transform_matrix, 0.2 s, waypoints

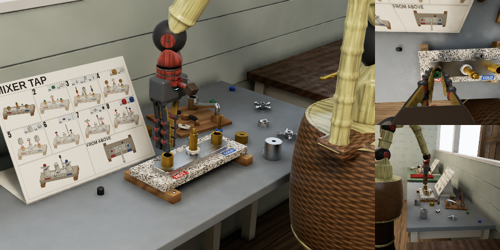R 364 378 125, -1 -1 -100, 18 -98 0, 19. Base. Camera -809 1242 810, 72 -57 -40, -60 -80 4
matrix: 0.983 0.181 -0.006 0.364 0.181 -0.983 -0.006 0.378 -0.007 0.005 -1.000 0.125; gripper: 0.019
base: 0.000 0.000 0.000

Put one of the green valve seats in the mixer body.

matrix: 0.983 0.181 -0.007 0.364 0.181 -0.983 -0.002 0.378 -0.007 0.001 -1.000 0.124; gripper: 0.000
